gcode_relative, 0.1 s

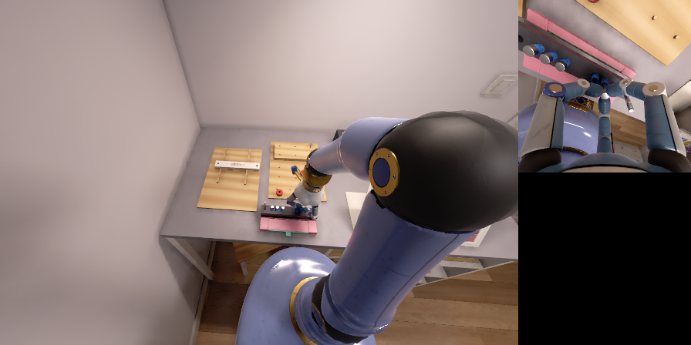R 356 29 86, 3 1 -100, 1 -100 -1, 8, tips 0 -12 132, 11 5 132, -11 6 132. Base. Head 5 52. Camera 15 157 704, 62 5 -78, 8 -100 0

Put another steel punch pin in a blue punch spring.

G91 G1 X0.1 Y0.0 Z-2.3 A0.0 B0.0 C0.0 S0.0
